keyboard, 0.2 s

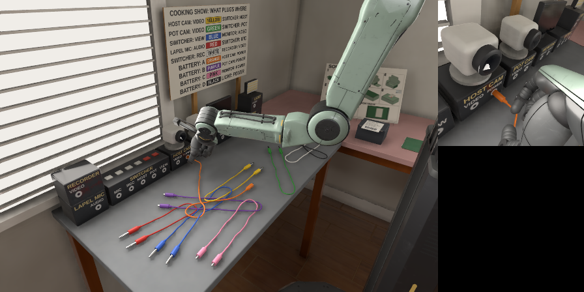R -94 565 915, -35 94 2, 28 8 96, 10, tips 22 35 128, 23 77 130, 8 52 89, -14 49 79. Base. Camera 635, 0 48 88, 100 -1 0

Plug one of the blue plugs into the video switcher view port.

> d1 s32 i1 q8
